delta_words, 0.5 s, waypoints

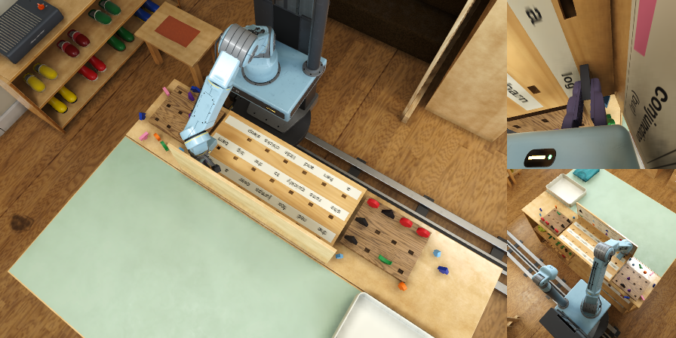R -273 1313 555, -6 99 -9, -56 -11 -82, 11. Base. Camera 1342, -6 93 37, 100 6 0

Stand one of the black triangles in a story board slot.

R up 2 open 11
